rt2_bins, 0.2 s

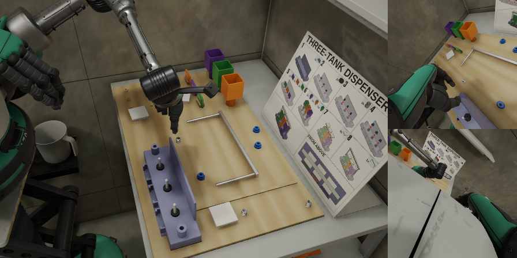R 207 -109 422, 0 0 -100, 100 0 0, 96, tips 15 -12 123, 21 106 124, 4 106 125, -13 107 122, -28 104 102. L 458 98 155, 0 -1 -100, -19 -98 1, 15, tips 15 -25 125, 16 -66 125, 7 -44 74, -10 -40 66, -21 -39 60. Base. Camera 413 -546 729, 10 73 -68, 99 -14 0

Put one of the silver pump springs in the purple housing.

0 128 128 128 128 128 128 0 128 128 128 128 128 128 128 128 128 128 128 128 128 128 128 132 153 118 128 128 128 223 128 127 128 128 130 127 128 128 128 128 128 128 128 128 128 128 128 128
